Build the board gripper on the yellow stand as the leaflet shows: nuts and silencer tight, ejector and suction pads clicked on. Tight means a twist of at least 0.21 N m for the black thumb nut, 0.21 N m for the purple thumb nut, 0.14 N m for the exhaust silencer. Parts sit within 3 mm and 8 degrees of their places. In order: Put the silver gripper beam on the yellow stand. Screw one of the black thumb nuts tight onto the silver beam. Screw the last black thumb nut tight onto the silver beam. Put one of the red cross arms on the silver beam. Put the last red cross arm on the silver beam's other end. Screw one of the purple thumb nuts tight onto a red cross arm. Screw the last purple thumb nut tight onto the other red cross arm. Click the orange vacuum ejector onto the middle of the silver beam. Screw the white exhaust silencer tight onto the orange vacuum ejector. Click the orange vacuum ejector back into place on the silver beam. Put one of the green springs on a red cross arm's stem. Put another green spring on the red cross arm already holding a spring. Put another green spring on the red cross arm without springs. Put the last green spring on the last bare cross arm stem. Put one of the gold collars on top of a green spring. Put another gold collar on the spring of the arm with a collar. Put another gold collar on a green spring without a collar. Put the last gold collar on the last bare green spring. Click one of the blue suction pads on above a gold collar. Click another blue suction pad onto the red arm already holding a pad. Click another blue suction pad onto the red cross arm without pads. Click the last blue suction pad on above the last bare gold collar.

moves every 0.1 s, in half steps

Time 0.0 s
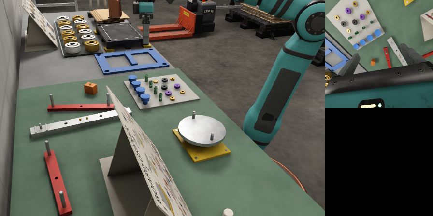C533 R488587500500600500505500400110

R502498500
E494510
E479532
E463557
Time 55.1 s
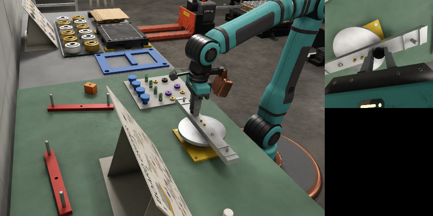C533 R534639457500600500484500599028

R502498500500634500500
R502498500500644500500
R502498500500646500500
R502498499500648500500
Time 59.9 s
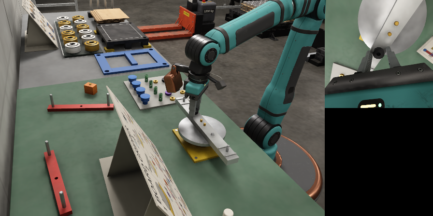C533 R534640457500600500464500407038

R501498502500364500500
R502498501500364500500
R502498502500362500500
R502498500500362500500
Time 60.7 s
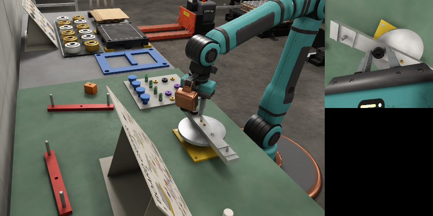C533 R534640457500600501591500459038

R501498502500364500500
R501498502499370498500
R502498502500406498500
R502498500500446500500
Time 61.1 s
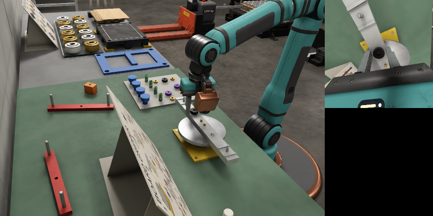C533 R534640457500600500597500523038

hold
R502498501500494500482
hold
hold
hold
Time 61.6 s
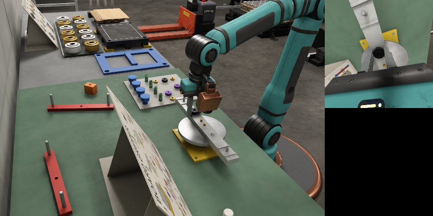C533 R534640457500600500596500528028

R502498501500508500500
R502498501500542500500
R502498501498582499500
R501498502498612500500
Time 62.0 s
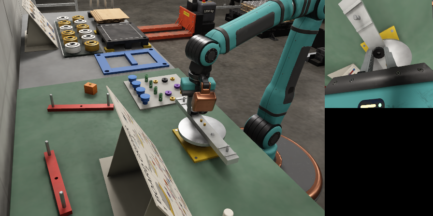C533 R534640457500600500600500502028

R502498502498628500500
R502498502500632500500
R502498501500634500500
R503498501500634500500
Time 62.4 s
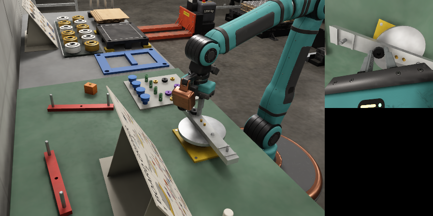C533 R534640457500600500576500435028

R503498500500634500500
R503498500500634500500
R502498501500634500500
R504498502500634500500
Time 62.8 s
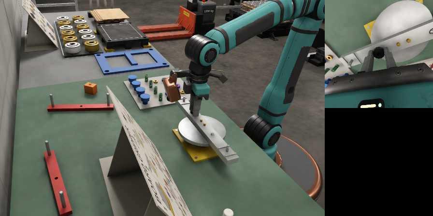C533 R534640457500600500511500401028

R504498501500636500500
R504498500500636500500
R504498499500636500500
R504498499500634500500
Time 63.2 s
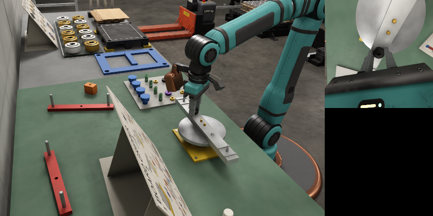C533 R534640457500600500440500420028

R502498499500634500500
R503498500500634500500
R503498500500636500500
R502498501500636500500
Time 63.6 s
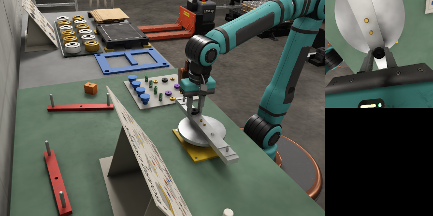C533 R534640457500600500402500481030

R502498501500630500500
R502498500500594500500
R502498500500556500500
hold
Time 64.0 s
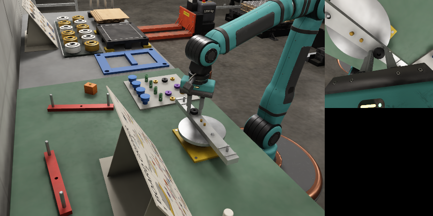C533 R534640457500600500405500530029

hold
hold
hold
R503498501500500500513
hold
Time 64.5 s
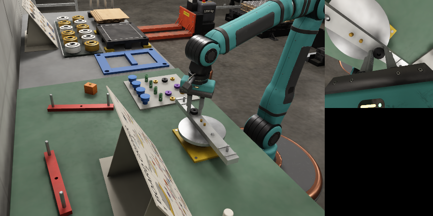C533 R534640457500600500405500532030

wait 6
R501498502
hold
hold
R501486502
R501472504500498500500
